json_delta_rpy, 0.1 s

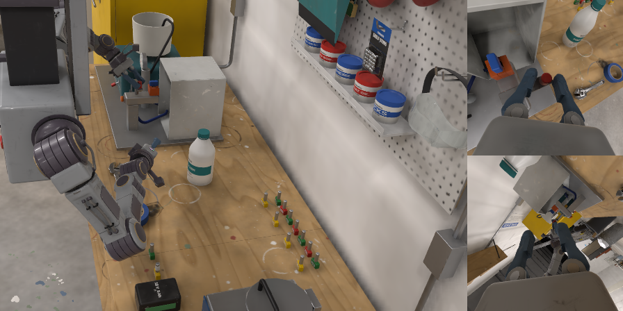R 317 144 220, 47 87 -17, -53 12 -84, 36. L 345 531 244, 62 -44 -64, -58 -82 0, 25. Camera 16 -1242 1176, 32 76 -56, 94 -31 11

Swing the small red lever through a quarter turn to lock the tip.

{"left": {"grip": 0.17}}
